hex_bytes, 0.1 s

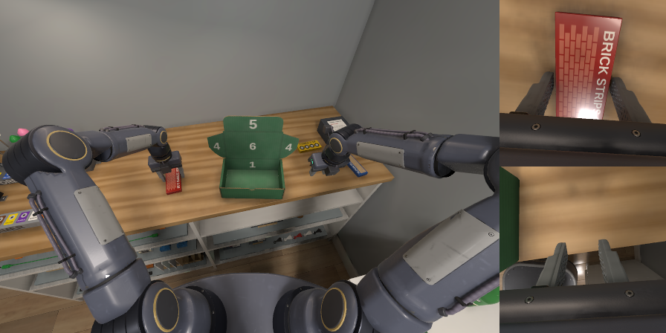R 248 562 444, -2 96 29, 99 -3 16, 36. L -320 662 497, 0 100 0, 96 0 27, 66. Base. Head 0 50. Camera 674, 0 77 64, 100 0 0

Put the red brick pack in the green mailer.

800800800800800800AC3800800800800800800830800800800800800
